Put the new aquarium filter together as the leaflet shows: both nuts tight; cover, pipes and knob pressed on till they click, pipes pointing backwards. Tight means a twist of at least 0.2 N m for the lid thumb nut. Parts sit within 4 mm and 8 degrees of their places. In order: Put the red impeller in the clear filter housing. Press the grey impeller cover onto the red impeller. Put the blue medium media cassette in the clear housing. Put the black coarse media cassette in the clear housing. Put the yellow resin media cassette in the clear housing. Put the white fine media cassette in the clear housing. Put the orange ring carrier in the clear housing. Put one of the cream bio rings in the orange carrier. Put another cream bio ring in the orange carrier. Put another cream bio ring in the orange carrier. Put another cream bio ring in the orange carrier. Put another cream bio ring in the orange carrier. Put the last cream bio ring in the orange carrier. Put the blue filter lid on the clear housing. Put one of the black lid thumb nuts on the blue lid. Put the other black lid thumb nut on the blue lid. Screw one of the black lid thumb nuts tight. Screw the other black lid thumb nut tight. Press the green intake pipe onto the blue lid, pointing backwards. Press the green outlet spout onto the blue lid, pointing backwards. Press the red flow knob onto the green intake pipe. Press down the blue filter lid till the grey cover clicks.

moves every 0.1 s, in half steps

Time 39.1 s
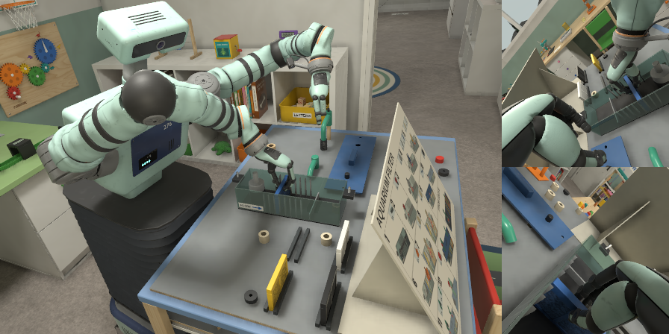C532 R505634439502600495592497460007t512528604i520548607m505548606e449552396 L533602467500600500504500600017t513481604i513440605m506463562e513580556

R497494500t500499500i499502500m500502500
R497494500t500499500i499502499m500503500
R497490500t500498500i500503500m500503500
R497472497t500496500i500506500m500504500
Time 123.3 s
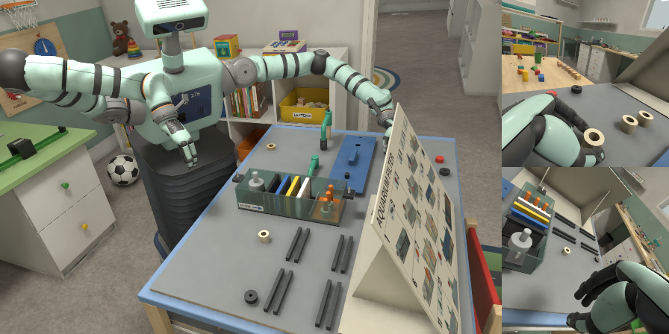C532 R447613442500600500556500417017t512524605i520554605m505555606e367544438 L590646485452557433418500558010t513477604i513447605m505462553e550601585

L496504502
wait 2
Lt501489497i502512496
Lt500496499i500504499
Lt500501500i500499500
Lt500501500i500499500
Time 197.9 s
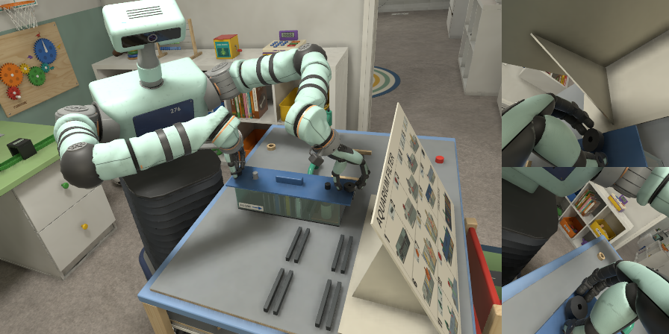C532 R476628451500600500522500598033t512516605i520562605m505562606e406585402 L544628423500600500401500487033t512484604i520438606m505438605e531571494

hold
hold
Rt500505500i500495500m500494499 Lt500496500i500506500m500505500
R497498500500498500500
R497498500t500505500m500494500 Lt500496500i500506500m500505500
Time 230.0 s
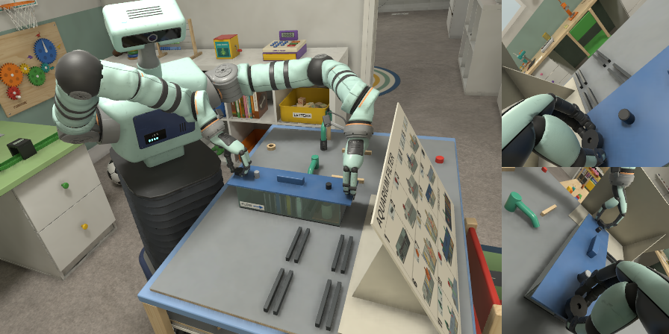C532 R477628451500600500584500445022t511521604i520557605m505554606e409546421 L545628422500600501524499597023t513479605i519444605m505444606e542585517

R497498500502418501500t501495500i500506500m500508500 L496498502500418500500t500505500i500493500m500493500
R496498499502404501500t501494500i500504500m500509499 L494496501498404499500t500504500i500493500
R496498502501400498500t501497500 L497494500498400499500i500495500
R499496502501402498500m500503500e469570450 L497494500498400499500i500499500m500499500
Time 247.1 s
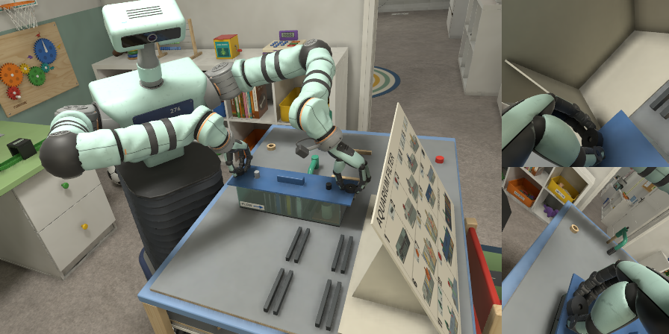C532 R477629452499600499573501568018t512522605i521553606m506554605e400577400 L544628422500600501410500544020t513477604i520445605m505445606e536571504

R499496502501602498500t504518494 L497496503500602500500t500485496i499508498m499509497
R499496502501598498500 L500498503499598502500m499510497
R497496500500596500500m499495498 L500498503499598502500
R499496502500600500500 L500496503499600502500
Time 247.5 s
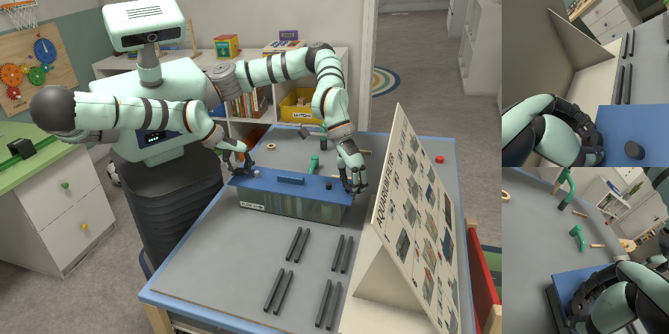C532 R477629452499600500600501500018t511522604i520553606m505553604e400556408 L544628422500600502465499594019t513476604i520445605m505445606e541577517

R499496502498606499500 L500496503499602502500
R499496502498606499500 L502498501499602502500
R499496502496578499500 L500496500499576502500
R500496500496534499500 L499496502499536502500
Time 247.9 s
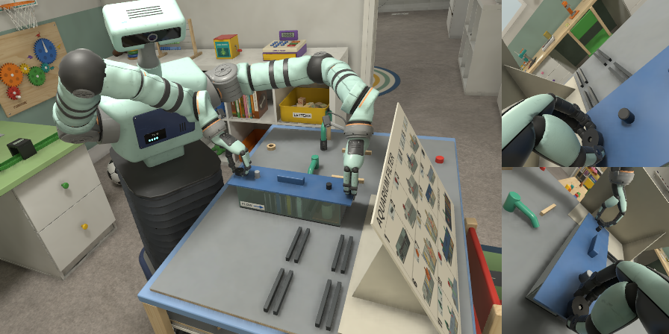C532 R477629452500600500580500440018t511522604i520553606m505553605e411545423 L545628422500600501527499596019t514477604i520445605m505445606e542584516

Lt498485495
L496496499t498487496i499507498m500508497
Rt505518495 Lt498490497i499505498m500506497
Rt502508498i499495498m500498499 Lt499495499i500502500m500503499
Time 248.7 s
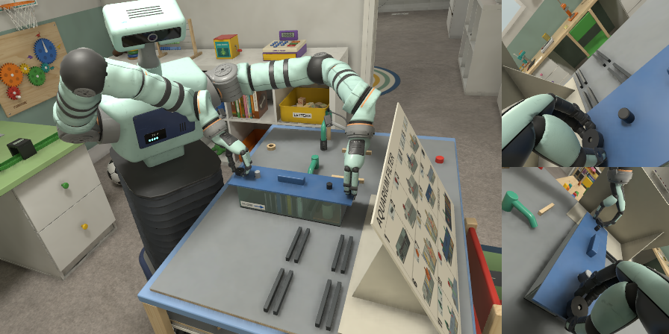C532 R478629452500600499582500443023t512520605i520555606m505555605e411545424 L545628422500600501523499597023t514479605i520444605m505444606e542584516

R496498502502432501500t500497500i500503500m500504500 L497498500500432500500t500503500i500496500m500497500
R497498500502406501500t500495499i500507499m500507500 L496496502500408500500t500505500i500494500m500494500
R496496499502398501500t501497499m500507500 L494496501498400499500t499504500i500496500
R497496500501398498500t501499500m501504501 L497496500498400499500m501497499e489470470
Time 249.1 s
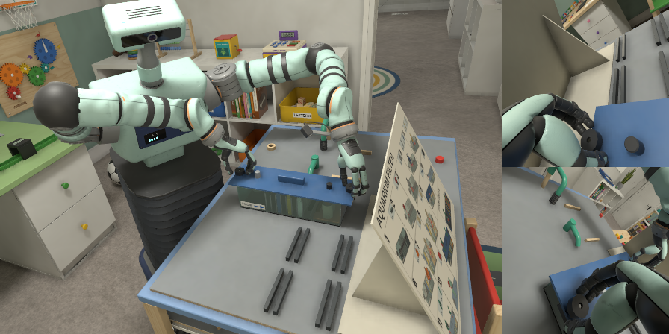C532 R477629452498600499600502500032t512516604i520561605m505561605e401555409 L545629422499600501464499593032t514483605i520438605m505439606e541578518

R499498502503402497500e471578450 L499496502498404499500
R500498500503404500500e489604454 L499496502501402498500
R498496499502400501500m500499500 L497496500501400498500
R497496500503396500500i500499500 L496494499501398498500
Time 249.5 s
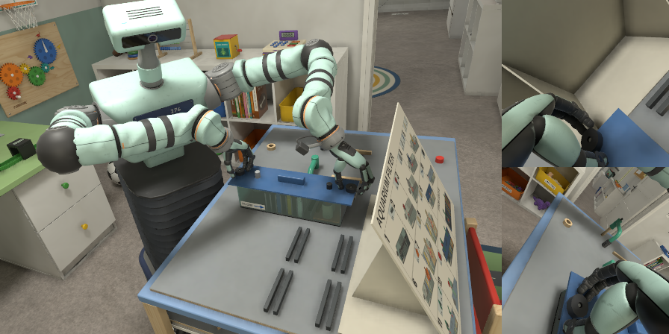C532 R477628451499600498566502575034t512516604i520563605m506562606e399574400 L545629422499600499406499535033t513484605i520438605m506438605e537572507

R497498503503394500500 L497494500501396498500e450476406
R498498506503414500500 L496494502503416497500
R498496506503456500500 L496494502503458497500
hold
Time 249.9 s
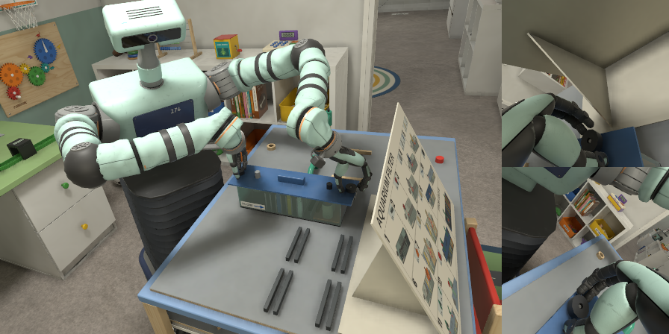C532 R477628452500600500522500598033t512517605i520562605m505562606e407585403 L545629422500600499401500487033t513484605i520438605m506438605e529568493

hold
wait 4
L496496502
hold
hold
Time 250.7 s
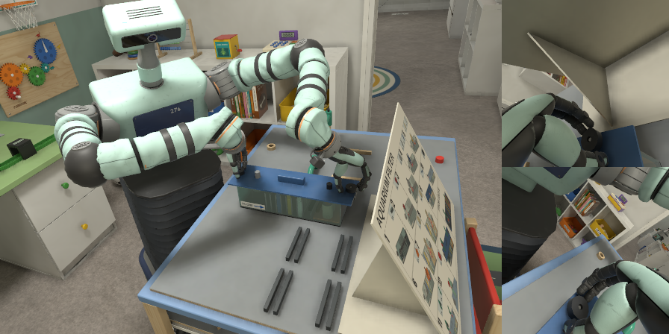C532 R477628452500600500522500598033t512517605i520562605m505562606e407585403 L545629422500600500401500487033t513484605i520438605m506438605e529568493

Rt500502500i500499500m500497500 Lt500496500i500502500m500502500
Rt500505500i500496500m500494500 Lt500494500i500505500m500505500
Lt500494500
Rt500505500i500496501m500494500 Lt500494500i500505500m500505500
Rt500505500i500496500m500494500 Lt500495500i500505500m499500500
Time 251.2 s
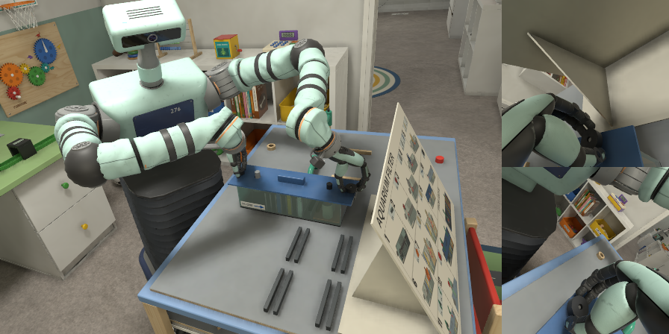C532 R477628452500600500522500598024t512521605i520558605m505556606e407585403 L545629422500600500401500487023t513478605i520443605m506442605e529568493

Rt500499500i500495500m500497500 Lt500500499i500501500m500501500
Rt500499500i500494500m500500499 Lt501490497i499505499m500505498
Ri500495500 Lt502479492i498510497m500511496
Rt501513497i499496498m500493497 Lt502478492i498511496m499511496
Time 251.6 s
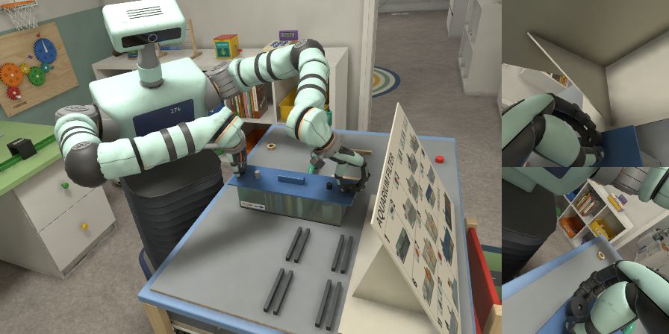C532 R477628452500600500522500598022t512520605i520554606m506556606e407585403 L545629422500600500401500487021t513476604i520444606m506443605e529568493

Rt502523493i498492496m499488495 Lt502478492i498512496m499511496
R497498500500504500500t502524492i498490496m499487495 L499494502500502500500t502478492
R497496500500526500500 L497494503500518500500m500511496
R499496502498552499500 L497494503500536500500t503477491
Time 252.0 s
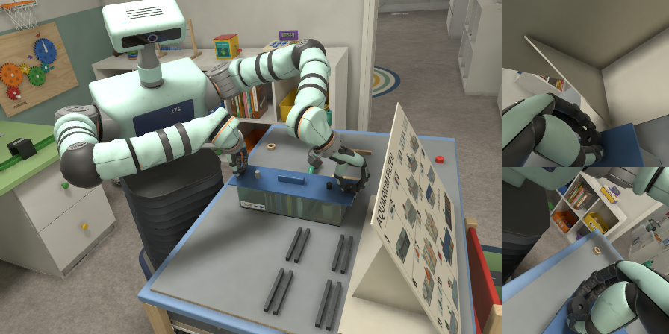C532 R477628452499600500530500595018t513523604i520554605m505554605e406584402 L545629422500600500400500493019t513475604i520445605m505444605e530568494

R499496502498566499500t502523492i498489497m500486495 L497494503500544500500t502475490i499513496m500512495
R497496500500566500500t502526490i498488496m500485494 L497496503500544500500t502472488i498514495m500514494
R497496500501540498500t503529488i498487495m499484493e481470497 L497494500500528500500t501471487i498515495
R497496500501514498500t503530487i498486495m498483492
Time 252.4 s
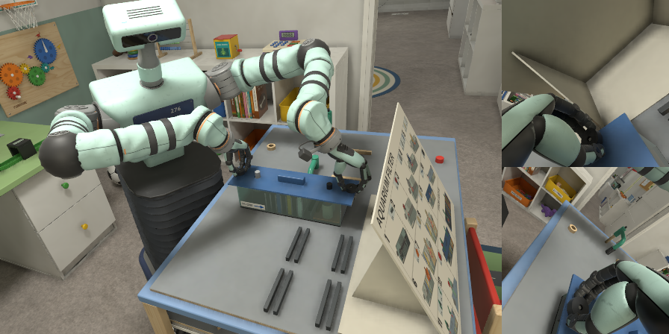C532 R477628452500600500567500574018t512523604i520553605m505554605e399577400 L545629422500600500402500522018t515475604i520445605m505444605e534570501

Rt503529488i498488495m498484492
Rt502523491i498491497m500487494
Rt503526490i497489496m501485493 Lt499477491i498511496m500512495
Rt503529487i497487495m500484492 Lt499480492i499510497m500510496
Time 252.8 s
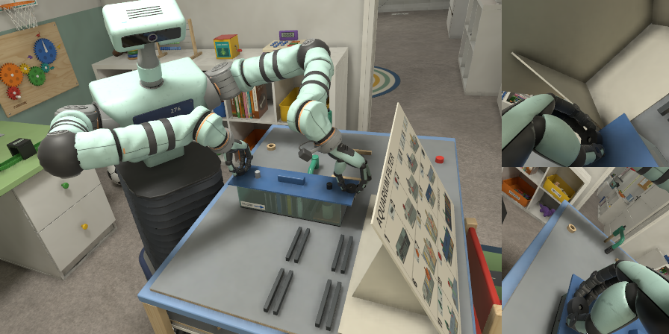C532 R477628452500600500568500574018t513523604i520553605m506554605e399576400 L545629422500600500402500522018t514475604i520445605m505444605e534570501

Rt502523491i498490496m499486494
Rt502525491 L497492503
Rt502527489i498488496m500484493
Rt502530487i498486495m500483492 Lt499478492m500511496
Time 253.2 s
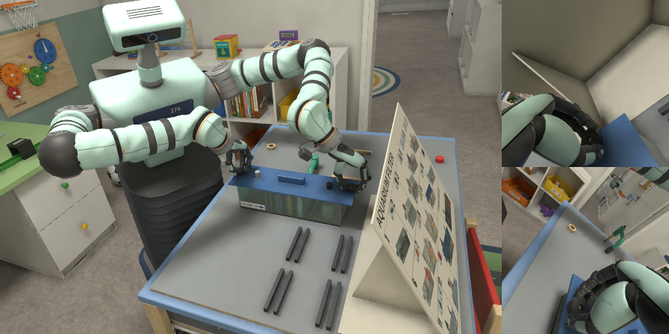C532 R477628452500600500568500574018t513523604i520553605m505554605e399576400 L545628422500600500402500522018t514475604i521446605m505444605e534570501

Lt498479492
Lt499477491i498511496m500512495
R497496500500502500500 L497494500500504500500t500473488i497513495m500515494
R499496502500508500500 L497492500500510500500t501471487i497514495m500515493
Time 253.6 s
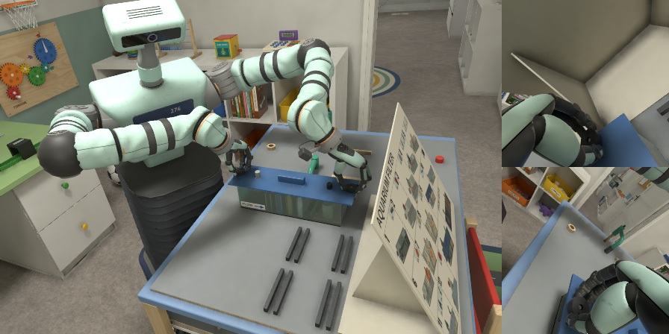C532 R477628452500600501569500573017t513524604i520553605m505554605e399576400 L545628422500600500403500524017t513475604i520446605m505444605e534570501

R499496502497512500500 L497492503500514500500
R497496500498512499500t501524491i498490497m500486494 L497492503500516500500
R497496500500512500500 L496492502500516500500
R497496500500514500500t502527489i498488496m500484493 L496492502500514500500
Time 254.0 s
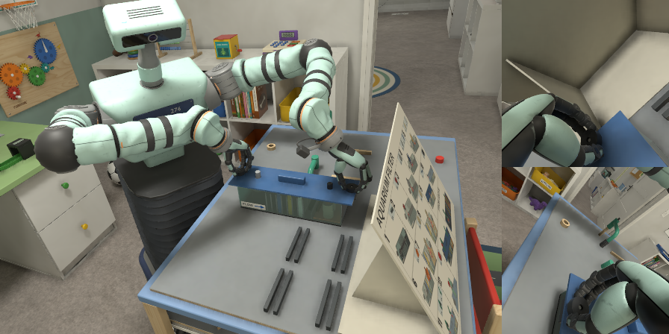C532 R477628452500600500575500566018t512523604i520553605m506554606e398573400 L545628422500600500406500535017t513475604i520446605m505444605e535571504

R496496502500514500500t501525490i498490496m499485493 L496492502500516500500
R497496503500512500500t502527489i498488496m498484492 L496492502499516502500
R497496500500512500500t502521492i498492497m498486494 L496492502500516500500
R497496500500514500500t503523491i498492497 L497492503500514500500
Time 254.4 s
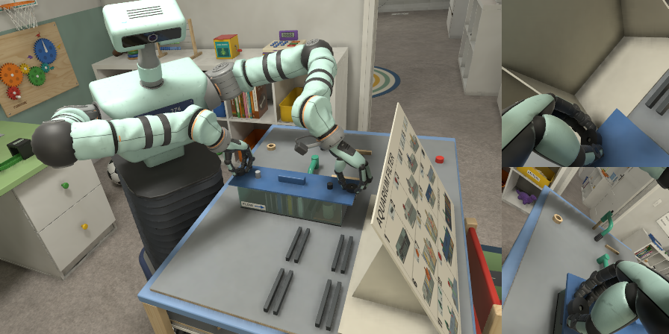C532 R477628452500600500582500558018t512523604i520553605m504554605e398571401 L545628422500600500411500546017t513474604i520446605m505444605e537572506

R497496500500514500500t503526490i498490497m500484493 L496492502500514500500
R497496500498512499500m500485493 L496492502500516500500
R497496500498512499500t502522492i499492497m500487494 L496492502500516500500
R496496502500512500500t502525491i499490497m500485493 L496492502500516500500
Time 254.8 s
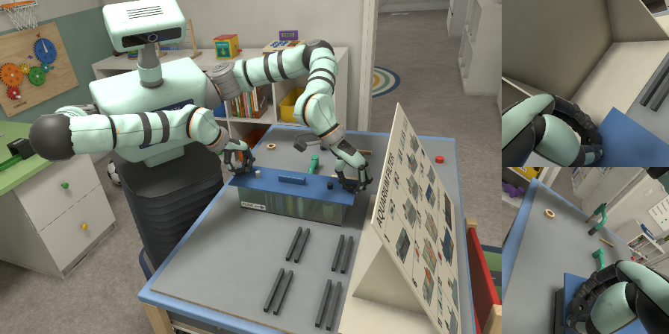C532 R477628452500600500587500550018t512523604i520553605m505554605e397568402 L545628422500600500417500556017t513474604i520446605m505443605e538573509

R496496502500512500500t503528489i498489496m500484492 L496492502500516500500
R497496500500514500500t503527489 L496492502498514499500
R497496500500514500500t503522493i498493498m500486494 L496492502497514500500
R496496502500512500500 L496492502500516500500
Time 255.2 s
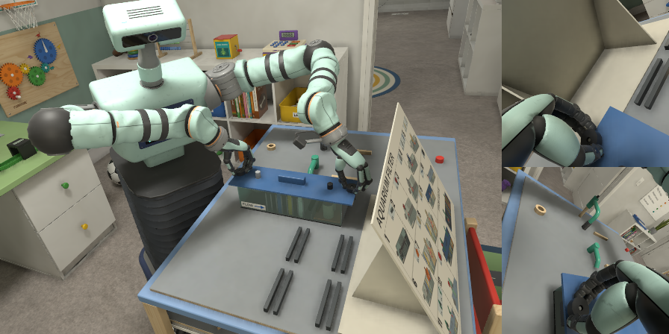C532 R478628452500600500591500541018t511523604i520553605m506554605e397565403 L545628422500600500424500565017t513474604i520446605m505444605e539574512

R496496502498512499500 L496492502500516500500
R496496502498514499500i499492497 L496492502500516500500t500472487m500516493
R496496502500514500500t503522492e503490505 L497492503500516500500
R496498502500512500500 L497492503500514500500
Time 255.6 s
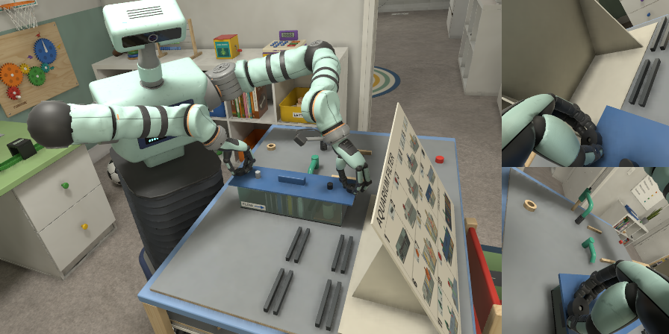C532 R478629452500600500595500531018t511523604i520552605m506554605e398562404 L545628422500600500433500574017t513475604i520446605m506444605e540575514

R496496502500512500500t504525490i498491497m498485492 L496492502500514500500
R496496502500512500500t505528489i498490497m498483492 L496492502500516500500
R497496500500512500500t506531487i498489496m498481491 L496492502500516500500
R497496500500514500500 L496492502500516500500
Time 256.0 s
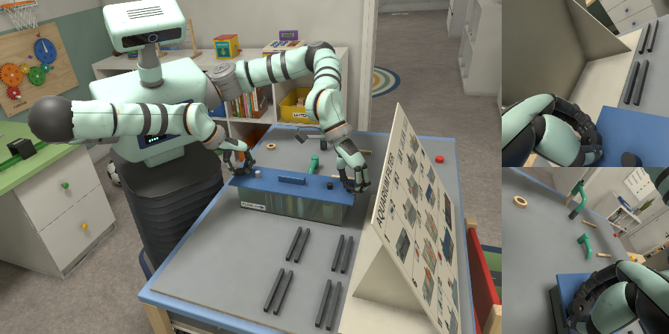C532 R478628452500600500597500522017t511523604i520552605m503554605e398560405 L545628422500600500442500581017t513474604i520446605m506444605e540576516

R497496500500514500500m500482491 L497492503500516500500
R497496503498512499500i498488496m503484492 L496492502500514500500
R497496503498512499500 L496492502500514500500
R497496503500512500500 L497492503500516500500
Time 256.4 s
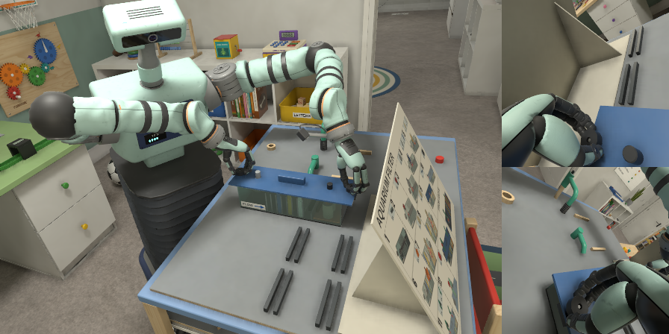C532 R478628452500600500599500514017t512523604i521553605m505553605e399559406 L545628422500600500450500587017t513475604i520446605m506444605e541576517

R496496505500512500500 L499492502500516500500
R496496505500514500500e508490509 L499492502500516500500
R496496505500514500500 L497492503498516499500
R497496503500512500500 L497492503498514499500
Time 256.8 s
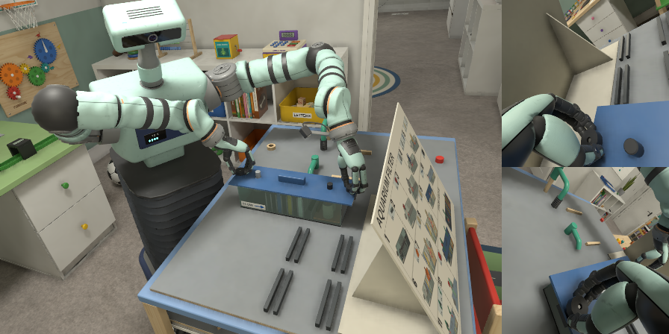C532 R478628452500600500600500503017t511524604i522553605m506553605e400556408 L545628422500600500462500593017t514475604i520446605m506444605e541577519

R496496502500512500500 L496492502500516500500
R496496502500512500500 L497492500500516500500
R496496502500510500500 L497492500500512500500
L497492503500506500500e499500494
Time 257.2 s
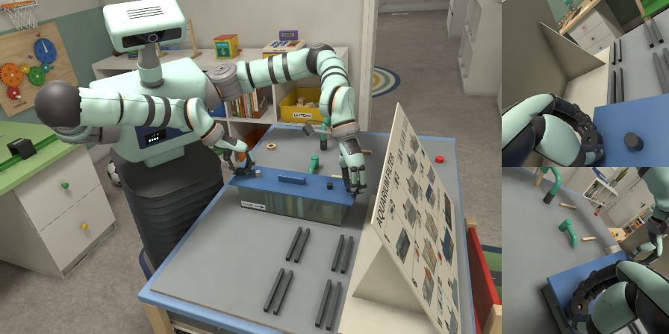C532 R478628452500600500600500495017t510524604i522553605m506554605e401555409 L545628422500600500471500596017t514475604i520446605m506444605e541578519

Rt508530487i496487495m498482491 Le498494493
hold
hold
R496496502500508500500 L496494502500506500500
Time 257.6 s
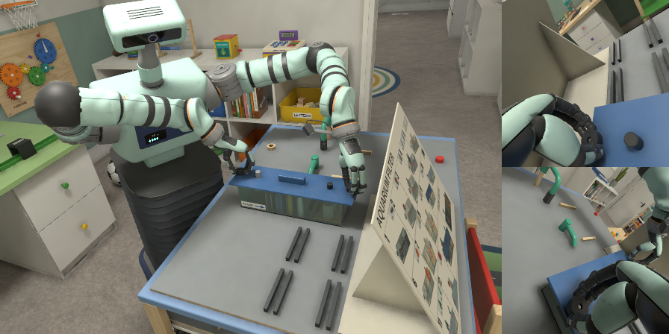C532 R478628452500600500600500494017t511524604i522553605m505554605e401555409 L545628422500600500472500596017t514475604i520446605m506444605e541577519

R496496502500514500500 L496492502500510500500
R496496502498514499500 L496492502500512500500
R496496502498514499500 L496492502500512500500
R497496500499516502500 L496492502500512500500t498472487m499515493
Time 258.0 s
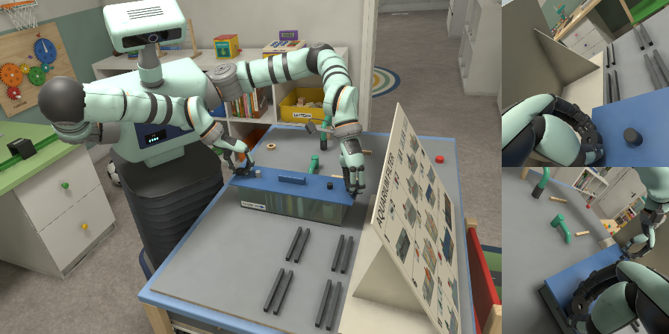C532 R478628452500600500599500483017t511524604i522553605m505553605e403554411 L545628422500600500480500598017t514475604i520446605m506444605e541578519

R497496500499514502500 L496492502500512500500
R496496502500514500500 L496494502500512500500
R496496502500516500500 L496494502500514500500
R497496500500516500500 L496492502500514500500
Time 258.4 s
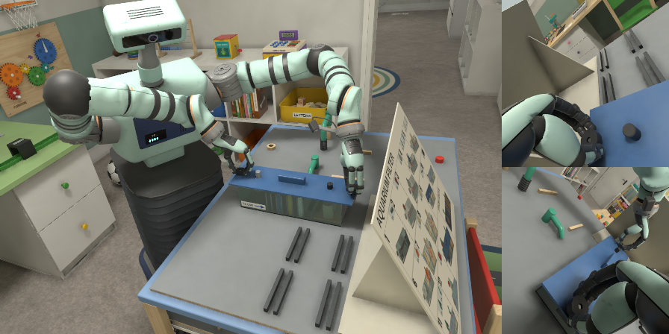C532 R478628452500600500596500474017t511524604i522553605m505553605e405552413 L545628422499600500488500599017t514474604i520446605m506444605e542579520

R497496500500514500500t509530486i496486494 L497492500498512499500
R496496502500514500500 L497494500498512499500
R496496502498514499500 L497492503500512500500t496472487
R496496502500514500500 L497492503500512500500
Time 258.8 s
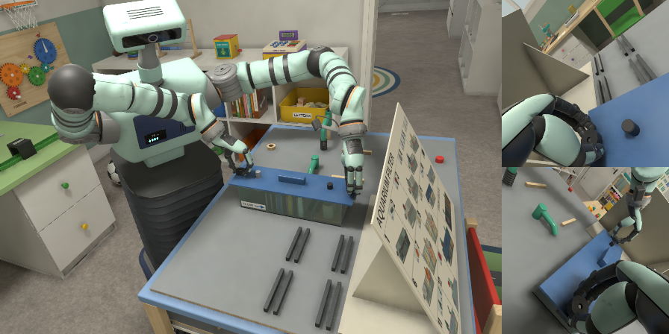C532 R478629452500600499593500464017t511524604i521553605m505553605e407550416 L545628422500600500497500600017t515474604i520446605m506444605e542580520

R496496502500516500500 L496492502500512500500
R496496502500516500500 L496492502500512500500
R496496502500516500500 L496492502500512500500
R497496500500516500500 L497492503501512498500
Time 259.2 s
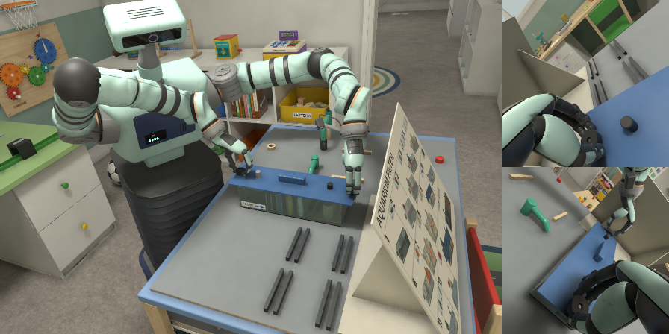C532 R478629452500600500589500454017t512524604i521554605m505554605e408548419 L545628422499600500505500600017t515474604i520446605m506444605e542581519

R497496500500514500500 L497492503501514498500
R496496502500514500500 L497494500500514500500
R496496502498516499500 L497494500500512500500
R496496502498516499500 L497492503500512500500t494472487
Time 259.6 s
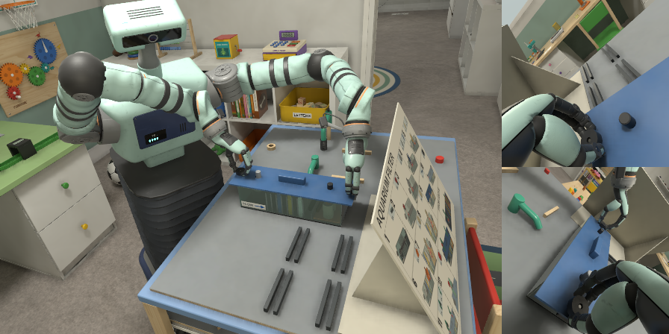C532 R478629452500600499582499443017t511525604i521554605m505554605e410546422 L545628422499600500516500599017t515474604i520446605m506445605e542582518

R497496500500514500500 L497492503498512499500
R497496500500510500500
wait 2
Rt508523491i497489496m499486493 Lt497479492i499510497m500511495
Rt503508498i499496499m500495498 L496492502500502500500t498493498i500503499m500504499
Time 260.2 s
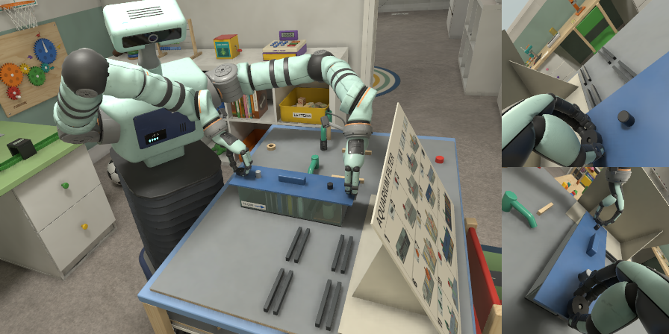C532 R478629452500600499579499439017t511524604i521553605m505554605e412545424 L545628423500600499519501598017t515474604i520446605m506444605e542583518

Rt500499500i500501500m500501500 Lt500501500i500499500m500499500
Rt500499500i500502500m501501500 L496494502t499501500i500499500m500499500
Rt501499500i500502500m500501500 Lt499502500i500498500m500498500
Rt501498500i500502500m500502500 Lt499502500i500498500m500498500
